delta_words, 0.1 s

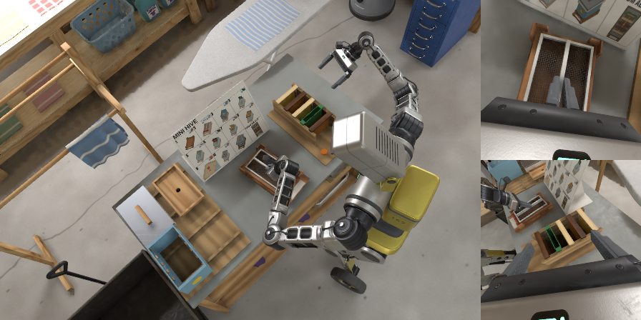R 151 1412 1040, -73 62 -30, -38 0 93, 110. L -133 1623 719, -47 79 39, 64 0 77, 7. Base. Camera 2486, -15 89 42, 99 16 0

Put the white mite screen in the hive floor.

R right 0 L down 12 near 1 close 7
